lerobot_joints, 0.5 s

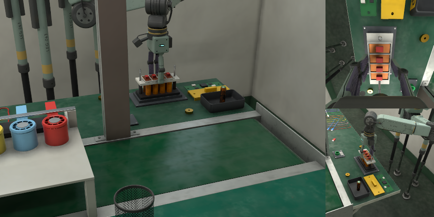R joints -50 103 82 107 75 93 57, 696 -41 85, 0 0 -100, 91 -42 0, 57. Torso joints 546. Camera 1673 -970 633, -64 63 -45, 70 72 1
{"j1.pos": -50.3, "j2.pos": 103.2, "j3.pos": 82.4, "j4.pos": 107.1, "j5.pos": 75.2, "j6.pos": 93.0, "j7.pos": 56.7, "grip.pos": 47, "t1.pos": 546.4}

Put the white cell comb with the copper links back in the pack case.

{"j1.pos": -50.3, "j2.pos": 103.1, "j3.pos": 82.5, "j4.pos": 107.1, "j5.pos": 75.3, "j6.pos": 92.9, "j7.pos": 56.7, "grip.pos": 56, "t1.pos": 546.3}
